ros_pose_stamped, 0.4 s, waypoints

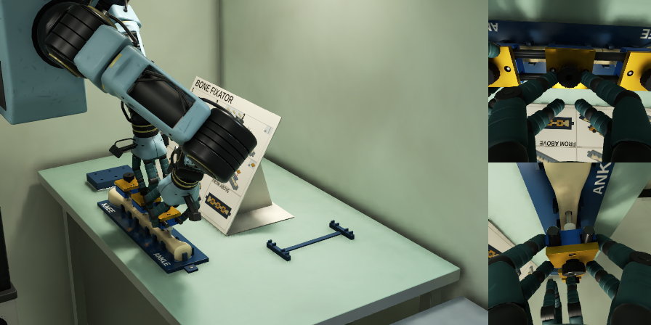R 301 -27 90, -4 59 -81, -100 -1 5, 49, tips 19 -31 131, 19 33 131, -19 29 131, -19 -28 131. L 317 74 111, 8 1 -100, -4 100 0, 22, tips 19 19 131, 19 -19 131, -19 -14 129, -19 14 129. Base. Camera -315 -1367 795, 48 79 -37, 85 -52 0
right_pose: {position: {x: 0.3007, y: -0.0265, z: 0.0897}, orientation: {x: -0.669, y: 0.675, z: 0.237, w: 0.202}}
right_gripper: {position: 0.0487}
right_thumb: {thumb_x: 0.0190, thumb_y: -0.0315, thumb_z: 0.1311}
right_index: {index_x: 0.0186, index_y: 0.0335, index_z: 0.1309}
right_middle: {middle_x: -0.0186, middle_y: 0.0287, middle_z: 0.1306}
right_ring: {ring_x: -0.0186, ring_y: -0.0283, ring_z: 0.1306}
left_pose: {position: {x: 0.3170, y: 0.0745, z: 0.1114}, orientation: {x: -0.018, y: 0.999, z: 0.002, w: 0.040}}
left_gripper: {position: 0.0218}
left_thumb: {thumb_x: 0.0188, thumb_y: 0.0185, thumb_z: 0.1314}
left_index: {index_x: 0.0186, index_y: -0.0195, index_z: 0.1315}
left_middle: {middle_x: -0.0186, middle_y: -0.0139, middle_z: 0.1292}
left_ring: {ring_x: -0.0186, ring_y: 0.0143, ring_z: 0.1293}
base: {forward: 0.0000, left: 0.0000, turn_left: 0.000}

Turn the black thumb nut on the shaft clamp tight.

right_pose: {position: {x: 0.3009, y: -0.0263, z: 0.0890}, orientation: {x: -0.669, y: 0.675, z: 0.235, w: 0.202}}
right_gripper: {position: 0.0337}
right_thumb: {thumb_x: 0.0190, thumb_y: -0.0290, thumb_z: 0.1309}
right_index: {index_x: 0.0176, index_y: 0.0245, index_z: 0.1294}
right_middle: {middle_x: -0.0186, middle_y: 0.0296, middle_z: 0.1307}
right_ring: {ring_x: -0.0186, ring_y: -0.0254, ring_z: 0.1296}
left_pose: {position: {x: 0.3164, y: 0.0772, z: 0.1126}, orientation: {x: -0.111, y: 0.993, z: 0.006, w: 0.039}}
left_gripper: {position: 0.0353}
left_thumb: {thumb_x: 0.0188, thumb_y: 0.0253, thumb_z: 0.1314}
left_index: {index_x: 0.0186, index_y: -0.0256, index_z: 0.1315}
left_middle: {middle_x: -0.0186, middle_y: -0.0232, middle_z: 0.1303}
left_ring: {ring_x: -0.0186, ring_y: 0.0229, ring_z: 0.1304}
